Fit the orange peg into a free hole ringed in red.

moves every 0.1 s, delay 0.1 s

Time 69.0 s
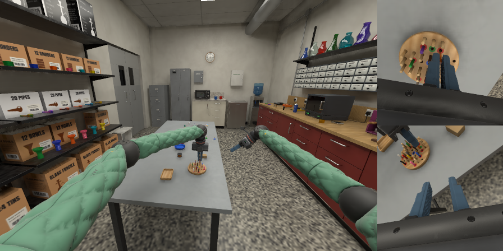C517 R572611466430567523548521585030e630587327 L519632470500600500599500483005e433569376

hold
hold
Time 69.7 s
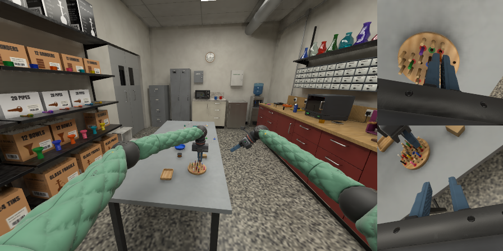C517 R573611466430567523548521585030e629587327 L520634470500600500599500483005e433569376

L499502498
L499502499
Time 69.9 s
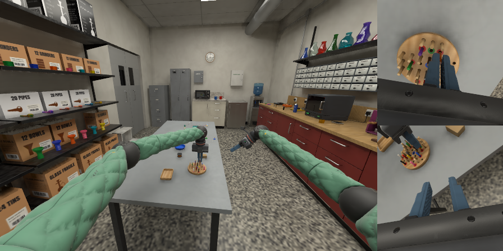C517 R572611466430567523548521585030e629587327 L520634470500600500599500483005e433570376

L499503499
L500504499
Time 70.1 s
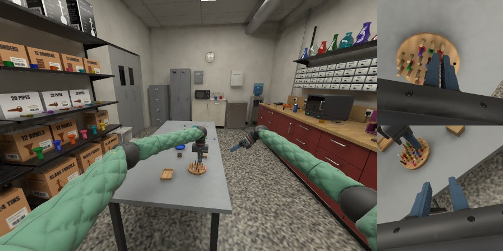C517 R572611466430567523548521585030e629587327 L520635470500600500599500483005e433570376

L499504499
L499503499
